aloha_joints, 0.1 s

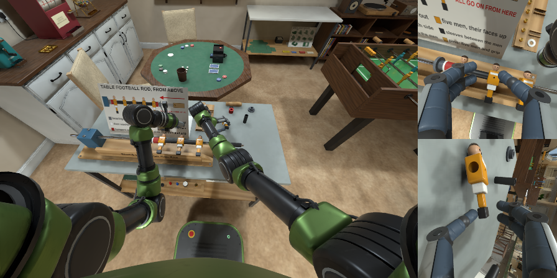R joints -29 45 45 -20 -97 89, 692 -56 844, 35 -79 -50, 32 -40 86, 30, tips 0 -25 146, 12 23 147, -12 23 147. L joints 6 13 131 40 -108 106, 553 210 985, 48 9 -87, 15 -99 -2, 34, tips 0 26 145, 12 -25 146, -12 -25 146. Torso joints 548. Base. Camera 106 6 1543, 57 4 -82, 6 -100 0
[0.106, 0.220, 2.278, 0.696, -1.883, 1.854, 0.27, 0.000, 0.026, 0.145, 0.012, -0.025, 0.146, -0.012, -0.025, 0.146, -0.513, 0.789, 0.793, -0.343, -1.694, 1.561, 0.24, 0.000, -0.025, 0.146, 0.012, 0.023, 0.147, -0.012, 0.023, 0.147, 0.548, 0.000, 0.000, 0.000]

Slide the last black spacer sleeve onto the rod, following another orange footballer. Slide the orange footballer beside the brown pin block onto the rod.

[0.105, 0.220, 2.278, 0.696, -1.883, 1.854, 0.27, 0.000, 0.026, 0.145, 0.012, -0.025, 0.146, -0.012, -0.024, 0.146, -0.473, 0.782, 0.811, -0.225, -1.686, 1.533, 0.26, 0.000, -0.026, 0.146, 0.012, 0.025, 0.147, -0.012, 0.025, 0.147, 0.548, 0.000, 0.000, 0.000]
